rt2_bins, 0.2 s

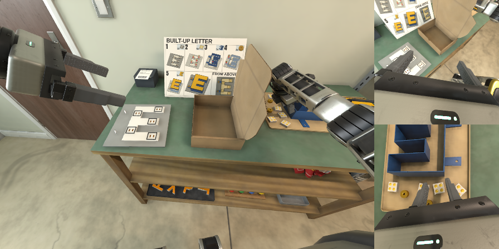R 539 -551 62, -2 -59 -81, -100 4 0, 42. L 394 103 323, 37 -70 -62, -90 -42 -6, 110. Base. Head -9 46. Camera 119 -13 468, 68 -11 -72, -16 -99 0

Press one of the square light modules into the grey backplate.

0 128 129 113 130 128 128 158 128 128 128 128 128 128 0 128 128 128 128 128
